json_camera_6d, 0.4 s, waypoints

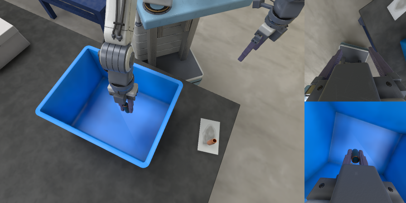R -92 26 566, -5 53 85, -97 -22 8, 20. L 379 -192 606, 0 38 93, -79 56 -23, 80. Camera 714, 0 -38 -93
{"right": {"position": [-0.092, 0.026, 0.566], "rotation": [-0.231, 0.819, -0.526, -0.972, -0.222, 0.082], "gripper": 0.020}, "left": {"position": [0.379, -0.192, 0.606], "rotation": [0.609, 0.735, -0.299, -0.793, 0.562, -0.233], "gripper": 0.080}}

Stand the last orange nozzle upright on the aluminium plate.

{"right": {"position": [0.041, 0.005, 0.472], "rotation": [0.040, 0.846, -0.532, -0.999, 0.038, -0.016], "gripper": 0.000}, "left": {"position": [0.379, -0.193, 0.606], "rotation": [0.609, 0.735, -0.299, -0.793, 0.562, -0.234], "gripper": 0.080}}
